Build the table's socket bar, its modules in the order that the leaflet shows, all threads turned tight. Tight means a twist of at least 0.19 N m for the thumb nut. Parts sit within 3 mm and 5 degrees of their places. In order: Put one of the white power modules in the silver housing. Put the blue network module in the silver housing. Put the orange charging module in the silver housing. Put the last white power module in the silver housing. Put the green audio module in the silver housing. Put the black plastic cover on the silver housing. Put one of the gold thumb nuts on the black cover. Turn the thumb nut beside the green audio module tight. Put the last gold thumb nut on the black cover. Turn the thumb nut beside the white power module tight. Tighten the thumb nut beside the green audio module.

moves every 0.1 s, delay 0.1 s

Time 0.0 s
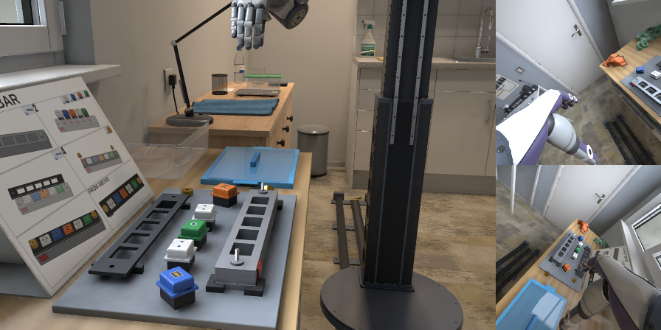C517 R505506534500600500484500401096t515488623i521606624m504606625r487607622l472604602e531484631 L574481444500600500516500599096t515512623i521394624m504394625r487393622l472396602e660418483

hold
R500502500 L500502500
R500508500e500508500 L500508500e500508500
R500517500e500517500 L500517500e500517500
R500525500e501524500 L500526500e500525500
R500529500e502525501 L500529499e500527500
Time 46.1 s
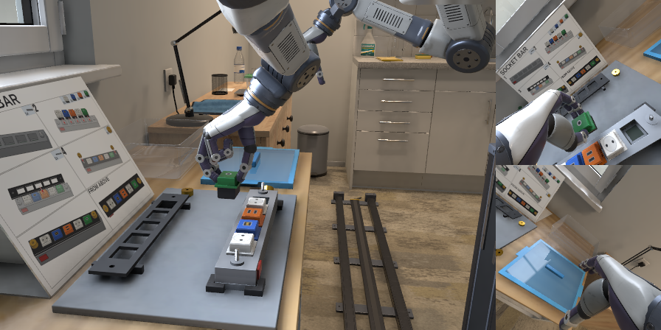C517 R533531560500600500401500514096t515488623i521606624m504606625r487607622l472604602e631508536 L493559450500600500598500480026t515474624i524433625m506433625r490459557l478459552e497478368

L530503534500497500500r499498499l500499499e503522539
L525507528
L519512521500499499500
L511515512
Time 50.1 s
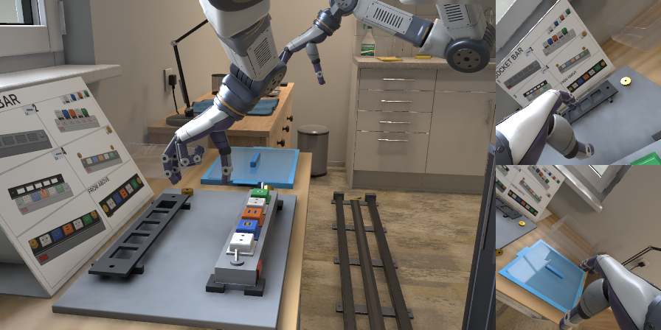C517 R533531560500600500401500514096t515488623i521606624m504606625r487607622l472604602e631508536 L475562452499600500599501484076t515499624i524408625m506408625r490460563l478461557e495478374

L460501483r500500502
L467504486500500500500
L478508491
L487510494
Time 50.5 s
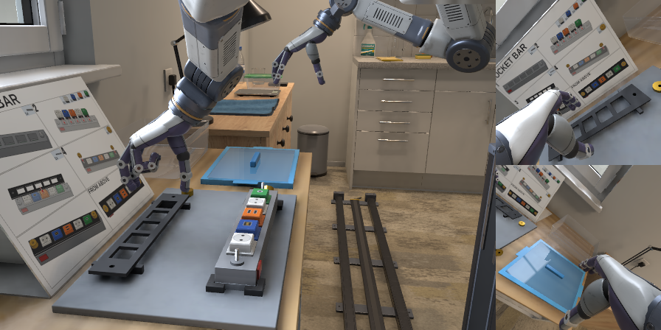C517 R533531560500600500401500514096t515488623i521606624m504606625r487607622l472604602e631508536 L458564445500600500599500484076t515499624i524408625m506408625r490460566l479461559e495474369

L495508497
L498504499500500500500
hold
hold
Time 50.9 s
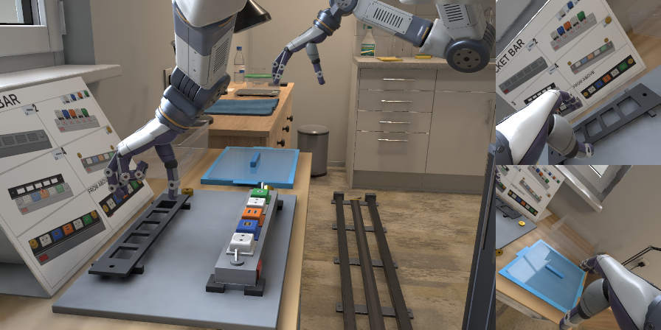C517 R533531560500600500401500514096t515488623i521606624m504606625r487607622l472604602e631508536 L455566444500600500599500484076t515499624i524408625m506408625r490460566l479461559e495475370

hold
L500510501t500495500i500502500m500502500
L500521501t501490501i500504500m500504500r500500499l500500499e502510508
L500530501t500496500i500502500m500502500r501500500l500501500e504516511
L500530501t500501500i500501500m500501500r500500501l500500501e505517511
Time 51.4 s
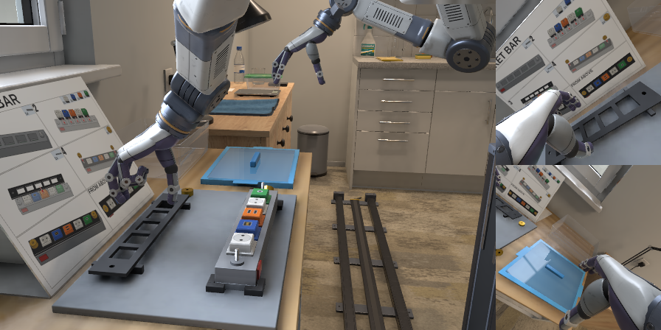C517 R533531560500600500401500514096t515488623i521606624m504606625r487607622l472604602e631508536 L456569444500600500599500484070t515494624i524410625m506410625r490460566l479461559e495477371

L501527500r500500501e505515510
L500520500
L499512499
L500505500
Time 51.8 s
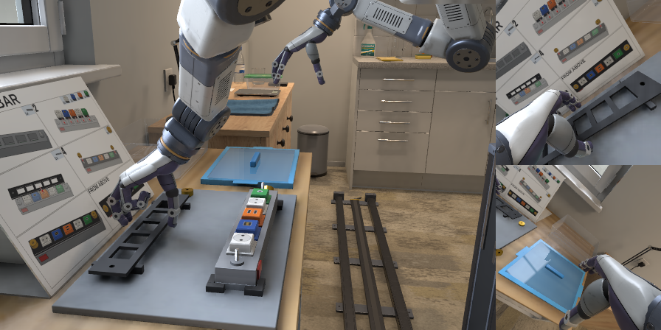C517 R533531560500600500401500514096t515488623i521606624m504606625r487607622l472604602e631508536 L455580444500600500599500484069t515495624i524411625m506410625r490460566l478461560e497483375

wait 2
L500500500
L500502500
L500504500
L500505500
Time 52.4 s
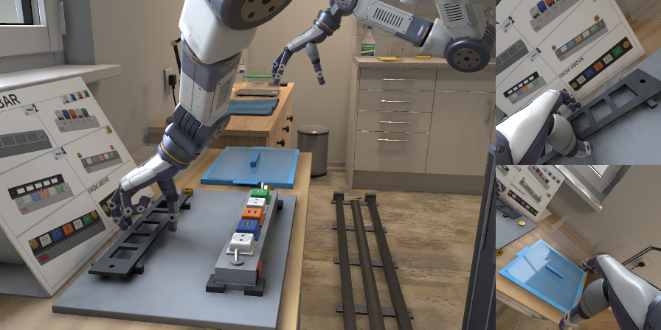C517 R533531560500600500401500514096t515488623i521606624m504606625r487607622l472604602e631508536 L455581444500600500599500484069t515495624i524411625m506410625r490460566l478461560e497483376

L500504500
L500504500
L500504500
L500505500
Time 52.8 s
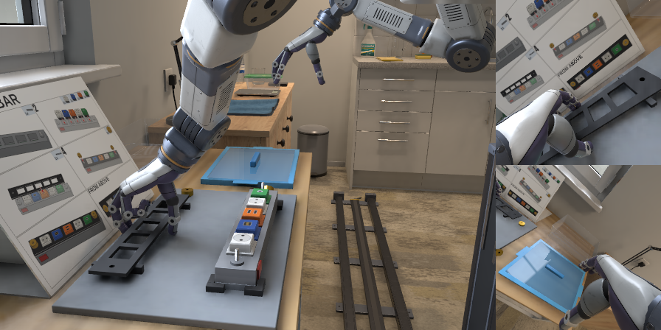C517 R533531560500600500401500514096t515488623i521606624m504606625r487607622l472604602e631508536 L455583444500600500599500484069t515495624i524411625m506410625r490460566l478461560e498484376

hold
L500500500
Lm500499501
L500500500
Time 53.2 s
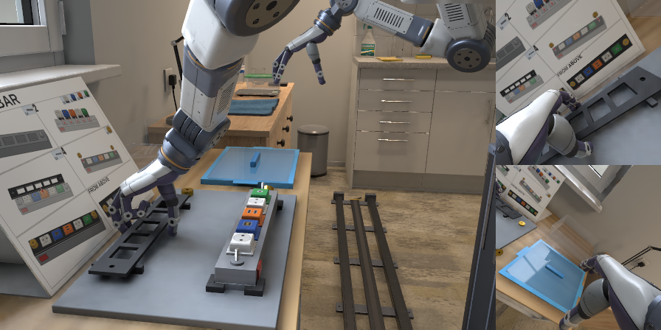C517 R533531560500600500401500514096t515488623i521606624m504606625r487607622l472604602e631508536 L455583444500600500599500484069t515495624i524411625m506411625r490460566l478461560e498484376

hold
hold
hold
L500498500t500502500i500498500m500497500
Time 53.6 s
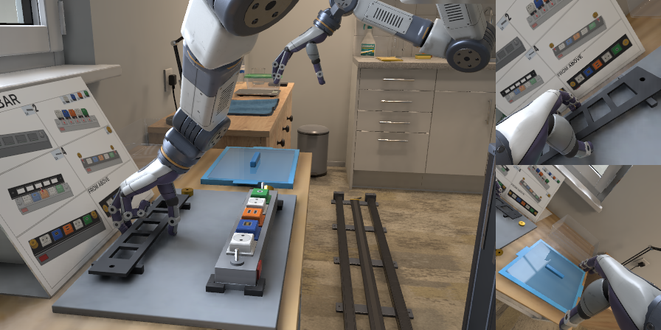C517 R533531560500600500401500514096t515488623i521606624m504606625r487607622l472604602e631508536 L455583444500600500599500484069t515496624i524411625m506411626r490460566l478461560e498484376

L501495500
L500495500
hold
Lm500501500
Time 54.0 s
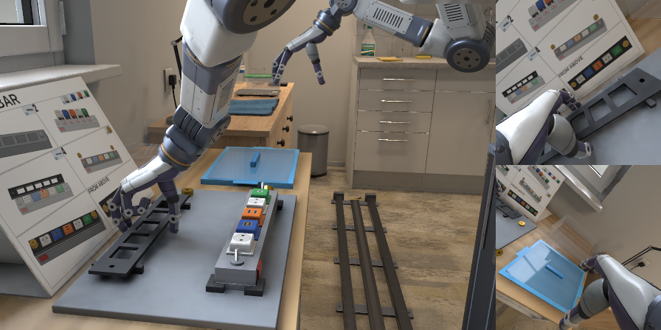C517 R533531560500600500401500514096t515488623i521606624m504606625r487607622l472604602e631508536 L456582444500600500599500484073t515497624i524409625m506408625r490460566l478461560e498484376

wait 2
Lt500494500i500505500m500505500
hold
Lt500494500i500505500m500505500
Lt500495500i500505500m500505500
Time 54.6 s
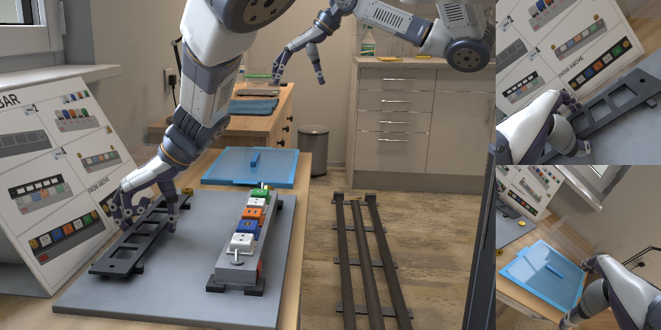C517 R533531560500600500401500514096t515488623i521606624m504606625r487607622l472604602e631508536 L455581444500600500599500484063t515492624i524414625m506414626r490460566l478461560e498484376

Lt500495500i500505500m500505500
Lt500495500i500505500m500505500
Lt500496500i500505500m500505500
Li500502500m500502499l500500499
Lt501488499i499505500m500505499r500500497l500500498
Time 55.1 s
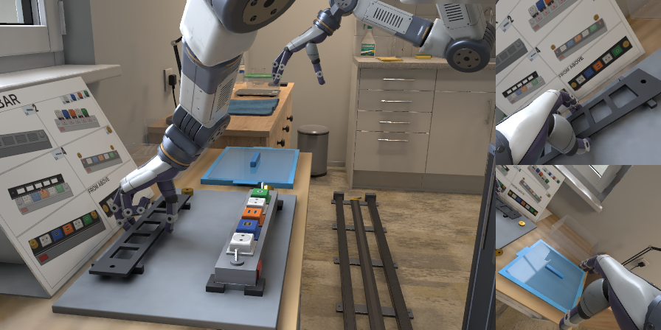C517 R533531560500600500401500514096t515488623i521606624m504606625r487607622l472604602e631508536 L455581444500600500599500484055t515489624i524419625m506419626r490460566l478461560e498484376

Lt501480497i499508499m500508498l501500497
L500495500t501479497i499509499m500509498r500500497
L500487500t501478497i499511499m500511498r500500497l501499497
L502476499r500500497
L508466499t502479497r500500497l500500498e494480485
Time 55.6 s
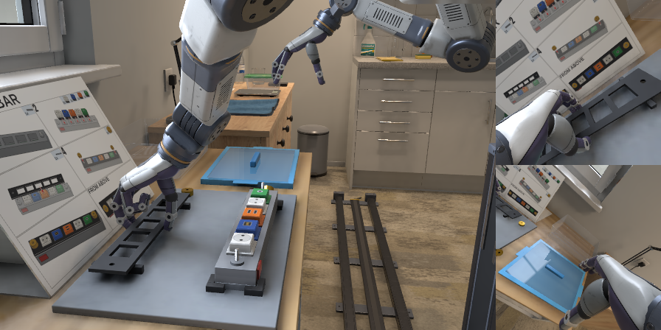C517 R533531560500600500401500514096t515488623i521606624m504606625r487607622l472604602e631508536 L455580444500600500599500484053t515487624i524419625m506419625r490460563l479460557e498483375

L522467497r500500497l500500498e497482481
L539476496e502490480
L553488494r500499497l500499498e508501481
L560495494e510507483
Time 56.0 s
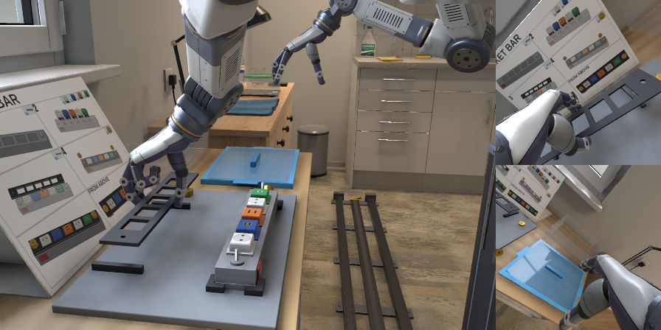C517 R533531560500600500401500514096t515488623i521606624m504606625r487607622l472604602e631508536 L463568443499600500599501484053t515487624i524419625m507419625r490460559l479460554e497477368

L560499494500501499500e511510487
L556501494r499499499l500499498e511512490
L549500495e510512493
L542500495e508511495
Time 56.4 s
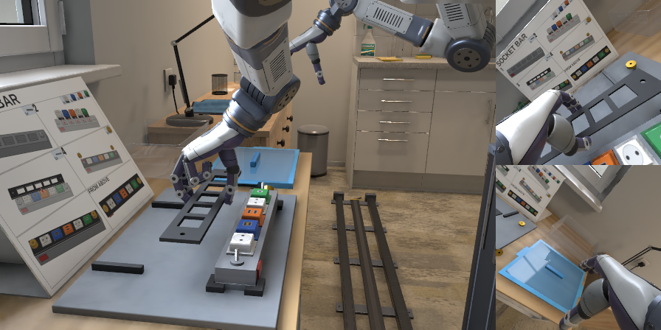C517 R533530560500600500401500514096t515488623i521606624m504606625r487607622l472604602e631508536 L485567441500600500599500483052t515487624i524419625m507419625r490459557l478459552e501480363

L533501496t501479497r500498499e507510498
L524502498e505508499
L515503499e504506500
Le502503500
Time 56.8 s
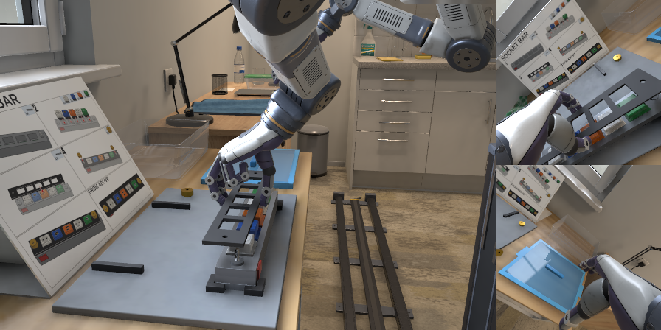C517 R533531560500600500401500514096t515488623i521606624m504606625r487607622l472604602e631508536 L498567439500600500599500483052t515487624i524419625m507419625r490457556l478458551e504484361

L502500500
hold
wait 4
L501501500
L502503500501499500500
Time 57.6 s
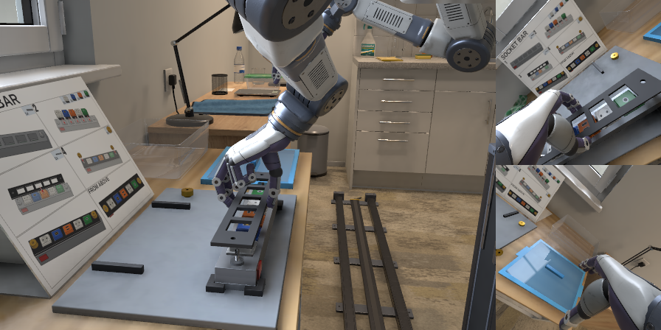C517 R533531560500600500401500514096t515488623i521606624m504606625r487607622l472604602e631508536 L500568439500600500599500483052t515487624i524419625m507419625r490457556l478458551e504485362

L503505501
L503506501
L502506501
L501506500
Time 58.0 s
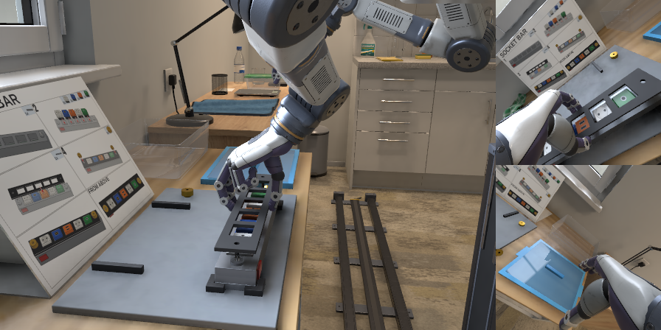C517 R533531560500600500401500514096t515488623i521606624m504606625r487607622l472604602e631508536 L501570439500600501599500484052t515487624i524419625m507419625r490457556l478458551e505487362

L500506499
L500506499
L500506500
L500506500e499502504
